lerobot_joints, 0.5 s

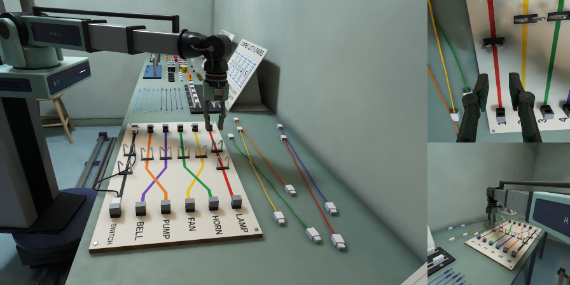R joints 20 90 138 138 -1 -89 -119, 742 -258 86, 0 -2 -100, -99 -16 0, 28. Torso joints 606. Camera 760 -1053 415, -2 90 -44, 100 4 4
{"j1.pos": 20.0, "j2.pos": 89.8, "j3.pos": 138.3, "j4.pos": 138.3, "j5.pos": -1.3, "j6.pos": -89.3, "j7.pos": -119.0, "grip.pos": 29, "t1.pos": 606.3}

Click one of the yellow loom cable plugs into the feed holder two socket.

{"j1.pos": 8.9, "j2.pos": 88.6, "j3.pos": 162.1, "j4.pos": 162.0, "j5.pos": -0.2, "j6.pos": -88.3, "j7.pos": -106.9, "grip.pos": 29, "t1.pos": 606.3}
